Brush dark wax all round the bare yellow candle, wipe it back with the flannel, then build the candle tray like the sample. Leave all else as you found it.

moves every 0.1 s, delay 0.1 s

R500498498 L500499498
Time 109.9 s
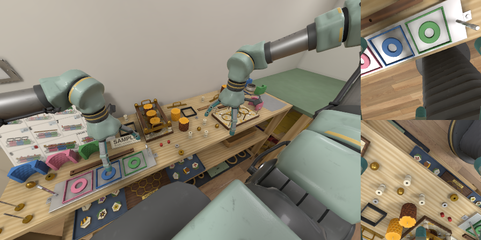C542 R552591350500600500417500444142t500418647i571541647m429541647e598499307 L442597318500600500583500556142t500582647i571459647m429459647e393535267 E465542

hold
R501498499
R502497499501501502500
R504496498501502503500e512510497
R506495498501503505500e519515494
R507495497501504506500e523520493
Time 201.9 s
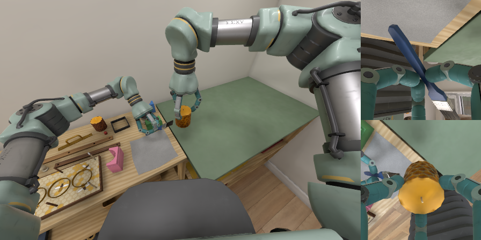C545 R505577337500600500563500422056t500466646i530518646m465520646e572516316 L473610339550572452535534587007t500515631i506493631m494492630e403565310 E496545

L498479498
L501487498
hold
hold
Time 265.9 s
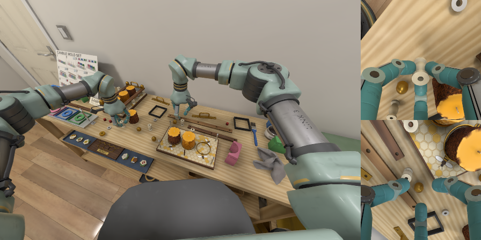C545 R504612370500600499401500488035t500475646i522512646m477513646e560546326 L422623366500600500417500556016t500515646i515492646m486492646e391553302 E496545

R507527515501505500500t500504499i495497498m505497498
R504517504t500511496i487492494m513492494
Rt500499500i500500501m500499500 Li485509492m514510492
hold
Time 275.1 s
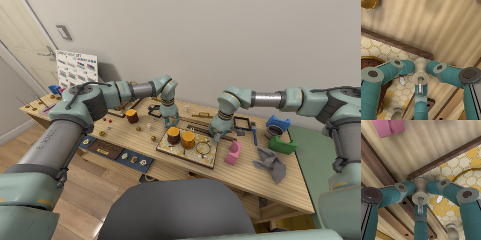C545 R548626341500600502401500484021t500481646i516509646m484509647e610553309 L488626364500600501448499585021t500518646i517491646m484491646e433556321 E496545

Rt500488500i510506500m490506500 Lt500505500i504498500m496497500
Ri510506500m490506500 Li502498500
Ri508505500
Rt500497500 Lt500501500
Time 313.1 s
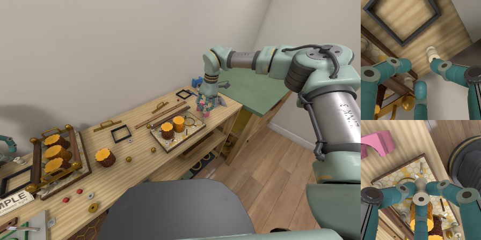C545 R536602372500600500468500405015t500485645i513508646m486508646e583532320 L325614313491599509414497450031t500523646i520488647m480488647e356555240 E496545

L486510507
R501498498 L495508501
L499504499
hold
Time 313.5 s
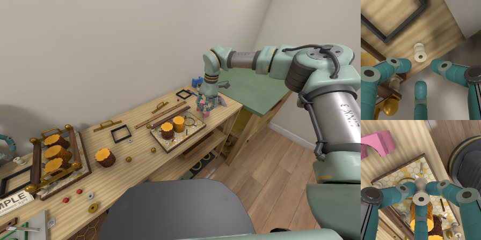C545 R536602372500600500468500405015t500485645i513508646m486508646e583532320 L319618316491599509414496449031t500523646i520488647m480488647e357555247 E496545

hold
hold
R501505499t499510496m516490491 L501504499
R502512499 L500512499
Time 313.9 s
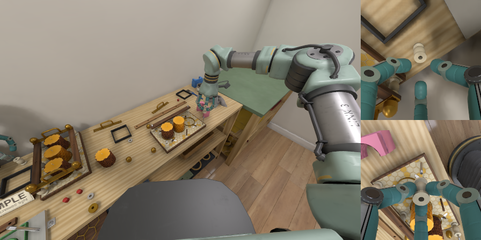C545 R536602372500600500468500405015t500485645i513508646m486508646e583532320 L319618316490599509414496450031t500523646i520488647m480488647e357556247 E496545

R503518499499500501500 L500520499
R503520499 L499525500
R503518499 L500524500
R502514499 L500520499
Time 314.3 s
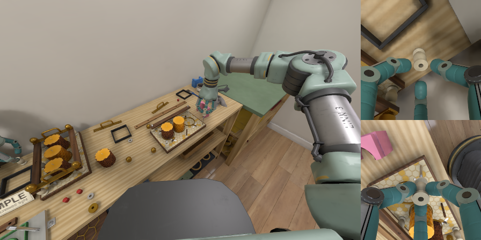C545 R536608372500600499468499405015t500484646i513508646m486508646e583535321 L319625316490599509414496450031t500523646i520488647m480488647e357557248 E496545

R502509499 L501512498
R501507498
hold
hold
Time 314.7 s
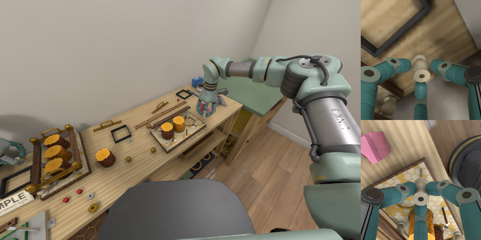C545 R536612372499600499468499405015t500484646i513508646m486508646e584538321 L319630316490599509414496449031t500523646i520488647m480488647e357559249 E496545

hold
hold
R501508499 Lt500496500i495503500m504503500
R501517499t499510495m517491490
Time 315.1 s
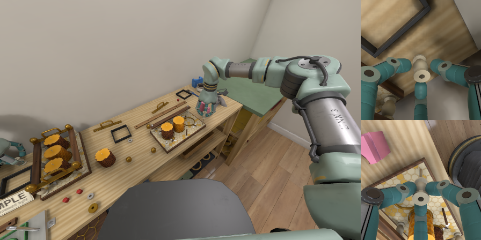C545 R536613372499600499468499405015t500484646i513508646m486508646e584539321 L319630316490599509414496450029t500522646i519489647m480489647e357559249 E496545

R501528499 Lt500496500i495503500m505503500
R501534499 Lt500496500i495503500m505503500
R501531499 Lt500496500i495503500m505502500
R501524499 Lt500500501i499501499m501500499
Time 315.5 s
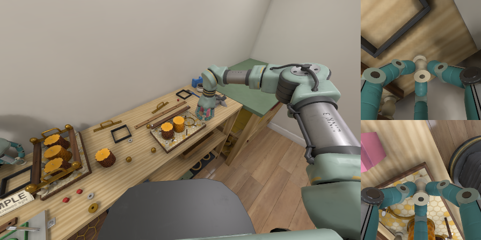C545 R536622372499600499468499405015t500485646i513508646m486508646e584543322 L319630316490599509414496450019t500518647i514492647m485491647e357559249 E496545

R501514499 Lt500496498i493504496m507504496
Lt500490495i487507492m513508492
Lt500487493i483509490m516510491
hold
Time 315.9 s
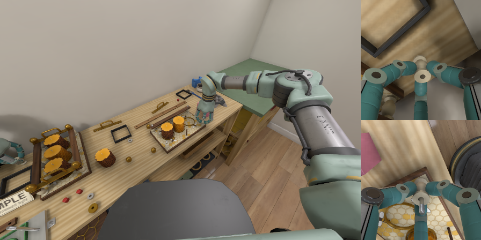C545 R536627372499600499468499405015t500485646i513508646m486508646e583547323 L319630316490599509414496450016t500517646i513492646m486492646e357559249 E496545

Li485510491
Li486510491
Rt500505498i493496497m509495496 L501493500
Rt500499500i499500500m501500500 L501484499
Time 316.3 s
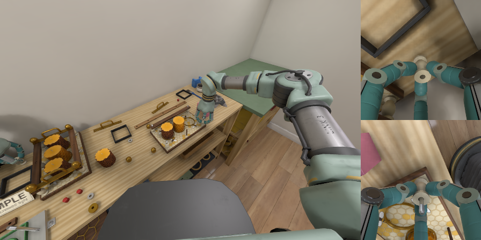C545 R536627372499600499468499405015t500485646i513508646m486508646e583547323 L319630316490599509414496450015t500517646i512493646m487492646e357559249 E496545

Rt500498500i501501500m499501500 L501470499
Rt500498500i502501500m498501500 L502455499
R501495499t500497500i503502500m497502500 L505443500
R501487499t500496500i504502500m496502500 L510435501
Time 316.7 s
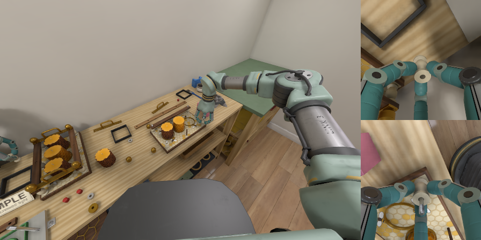C545 R536627372499600499468499405020t500482646i516509646m484509646e583547323 L319620316490599510414496450015t500517646i513493646m487492646e357557248 E496545

R502473498t500496500m496502500 L523438503500501501500
R503459496 L541446506500502500500
R508449487t500498500i502501500 L559461510500503500500
R515445473 L573476513499504500500
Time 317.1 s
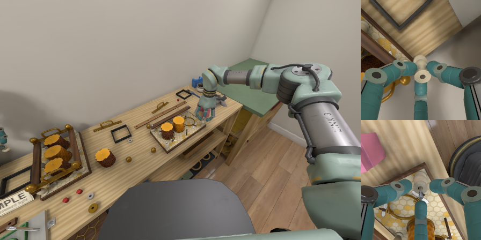C545 R537616371499600499468499405029t500477646i519511646m480511646e585540321 L330599318490599510413496451015t500517646i513493646m487492646e357552245 E496545

R523447459 L581489515499504500500e502496508
R529450449 L585495516499505500500e503494514
R533454443500500500500 L586498515500505499500t500487494m513510492
R534455440 L586499515499505499500
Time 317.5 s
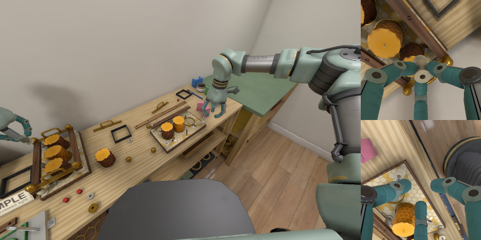C545 R544601359499600500468500405031t500477646i520512646m480512646e595531315 L353597323490599510411495455015t500517646i513493646m487492646e357551247 E496545

R534456439 L586500515499505499500
R534456439 L586500516499505499500
R532461444500500499500 L585499516500505499500
R528469451 L586499516500505499500
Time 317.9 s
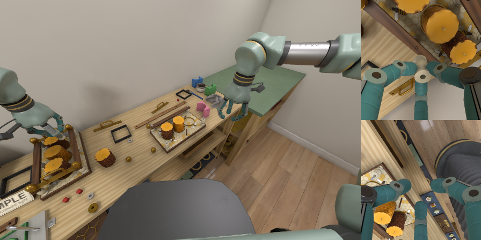C545 R554586339499600500468500405031t500477646i520512646m480512646e611523301 L381597328491599509408495460015t500517646i512493646m487493646e359549256 E496545

R520483464 L586499515500505499500i487510492e524493555
R512499479 L586499516499505499500
R505508491 L585499516499505499500
R502508497 L585499516500505499500
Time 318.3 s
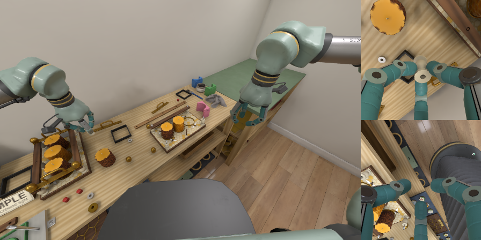C545 R560582328500600501468501405031t500477646i520512646m480512646e620521291 L410597334492599509406495466015t500517646i513493646m487493646e366547274 E496545

L585500516500505499500
L585499515500505499500
R500499498 L585499515500505499500
L585499515500505499500
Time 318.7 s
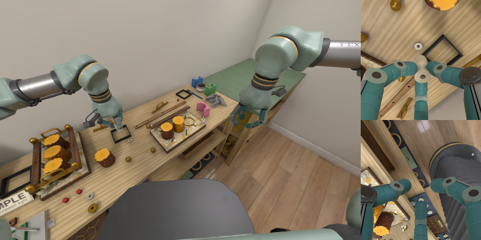C545 R560583327500600500468500405031t500477646i520512646m480512646e620522290 L438597339493599509404496471015t500517646i513493646m487493646e381546293 E496545

L585499516500505499500
L585499516500505499500
L585499516500505499500
L584499515500505499500
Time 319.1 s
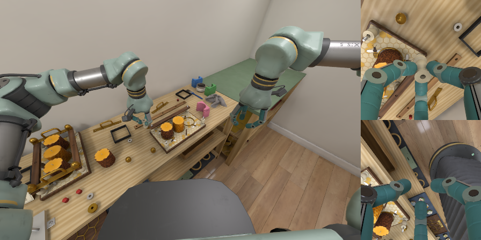C545 R560584327500600500468500405031t500477646i520512646m480512646e620522290 L466598344494599509403496476015t500517646i513493646m487493646e402546310 E496545

L584499515500504499500
L584499515501504499500
L578503514501504499500
L568510512501504500500
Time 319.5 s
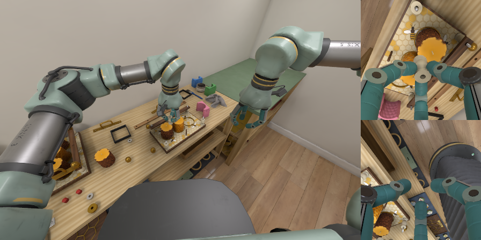C545 R560584327500600500468500405031t500477646i520512646m480512646e620522290 L498598350495599509402496482015t500517646i513493646m487493646e435545321 E496545

L549517509500503500500
L528522505
L511519502501501499500
L502511499
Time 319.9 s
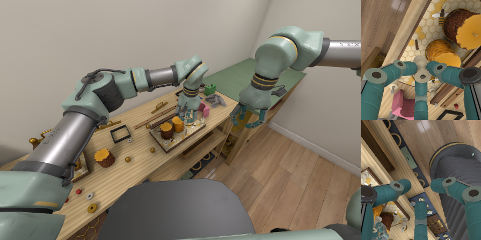C545 R560584327500600500468500405031t500477646i520512646m480512646e619522290 L510604352494599509401496484015t500517646i513493646m487493646e448549322 E496545

hold
hold
Lt500487493i488511492m512510492
hold
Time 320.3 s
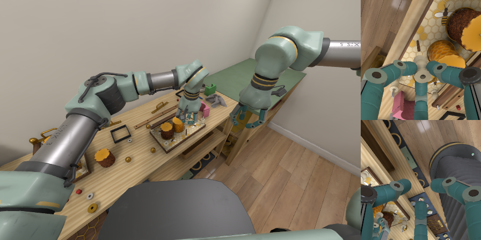C545 R560583327500600500468500405031t500477646i520512646m480512646e620522290 L511606352495599510401497485015t500517646i513493646m487493646e448550322 E496545

L499499499
hold
R498499499 L498499499
R497499499 L496499499
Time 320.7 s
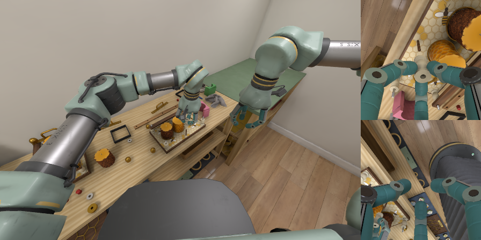C545 R560584327500600500468500405031t500477646i520512646m480512646e619522290 L511606352495599510401497485015t500518646i513494646m487493646e448550322 E496545

R497498499
R497498499
hold
hold
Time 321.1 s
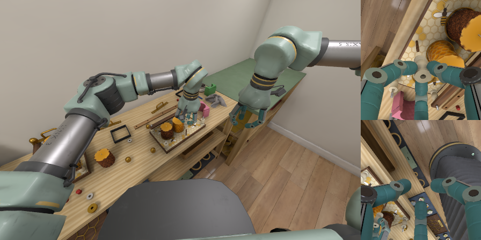C545 R559583328500600500468500405031t500477646i520512646m480512646e619522291 L510606352495599510401497485015t500518646i513494646m487493646e447551322 E496545

hold
L499508498499500500500
L499516498498500500500
L500521498497500500500t500486493m511510493
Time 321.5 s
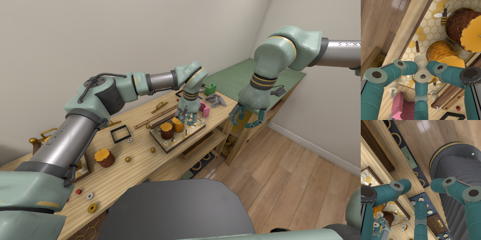C545 R559583328500600500468500405031t500477646i520512646m480512646e619522291 L510607352495599509401497485015t500518646i513494646m487493646e447551322 E496545

L500520498
L500516498
L499512498
hold
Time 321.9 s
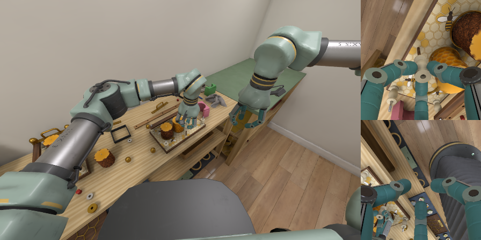C545 R559584328500600500468500405031t500477646i520512646m480512646e619522291 L510614352495600507401496485015t500518646i513494646m487493646e448556322 E496545

hold
L499500499
hold
hold
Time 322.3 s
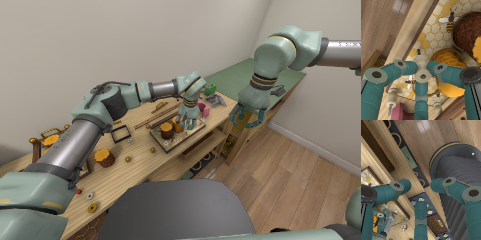C545 R559583328500600500468500405031t500477646i520512646m480512646e619522291 L510615352495600507401496485015t500518646i513494646m487493646e448557322 E496545

hold
L499505499
L499512499
L499521498
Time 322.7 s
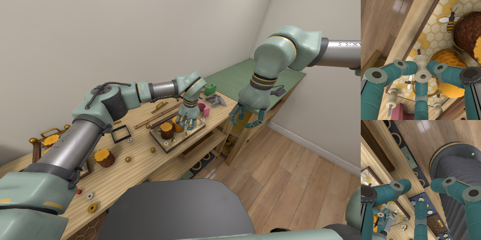C545 R559583328500600500468500405031t500477646i520512646m480512646e619522291 L510616352495600507401496485015t500518646i513494646m487493646e448557322 E496545

L499525499
L499523499
L498517499
L498510499500500500500
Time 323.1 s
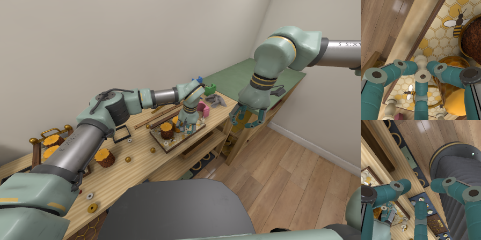C545 R559584328500600500468500405031t500477646i520512646m480512646e619522291 L510625352495600507401496485015t500517646i513494646m487493646e448563321 E496545

hold
hold
hold
Rt500491500i508505500m492505500 Lt500493497i494505497m505505497
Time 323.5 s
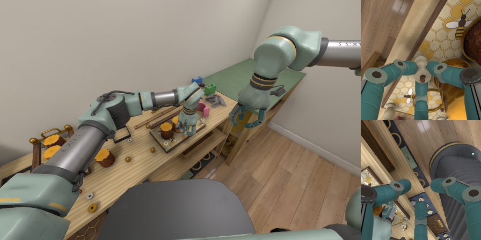C545 R559583328500600500468500405031t500477646i520512646m480512646e619522291 L510626352495600507401496485015t500517646i513494646m487493646e448564322 E496545

Rt500482500i515509500m485509500 Lt500501500i499500500m501500500
Rt500478500i519511500m481511500 Lt500502500i501499500m499499500
Lt500503500i502499500m498499500
Rt500493500 Lt500503500i503499500m497499500
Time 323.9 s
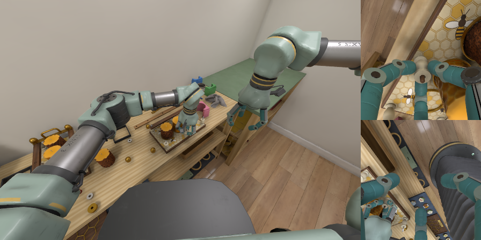C545 R559584328500600500468500405067t500457646i536521646m464521647e619522291 L510626352495600507401496485019t500519646i514492647m486492646e448564322 E496545

Lt500507500i509495500m492496500
Lt500510500i514492499m489494500
Li510494500m491494501
Li505497500
